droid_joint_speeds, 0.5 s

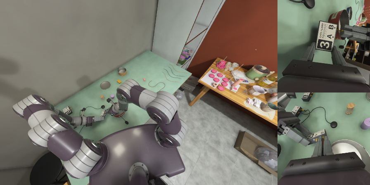R joints -38 32 58 80 149 38 16, 388 159 86, 32 65 -69, 84 -53 -11, 8. L joints 39 63 15 104 63 47 63, 345 232 50, 12 -74 -66, -30 -67 68, 54. Torso joints 876. Base. Camera 12 -16 842, 54 -15 -83, -26 -97 0

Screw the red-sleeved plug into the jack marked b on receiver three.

[-0.02, -0.14, 0.03, 0.04, -0.01, -0.06, -0.31, 1.00, 0.00, 0.00, 0.00, 0.00, 0.00, 0.00, 0.00, 0.53, 0.000, 0.000, 0.000, 0.000]
